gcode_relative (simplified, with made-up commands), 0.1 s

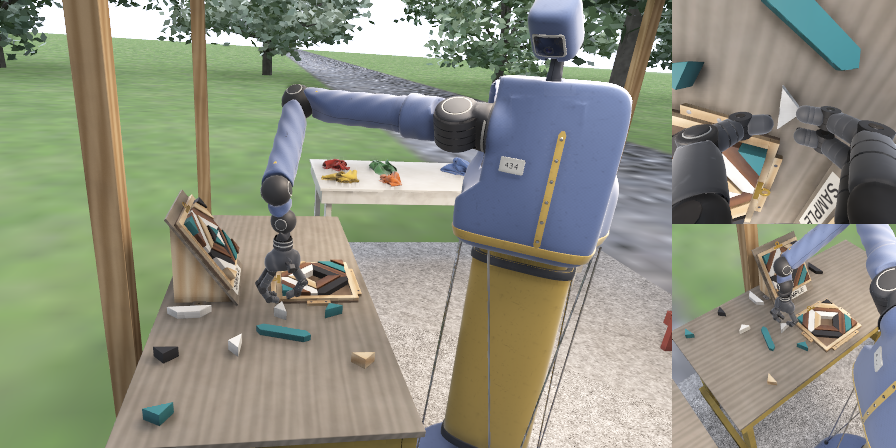R 387 -631 898, -1 0 -100, 78 -62 -1, 25, tips 0 -24 159, 15 23 160, -15 23 160. Base. Camera 1479 119 1659, -83 -44 -35, -49 87 6

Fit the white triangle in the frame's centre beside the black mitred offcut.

G91 G1 X1.6 Y-0.2 Z-3.7 A-0.2 B-0.1 C-1.0 S24.9
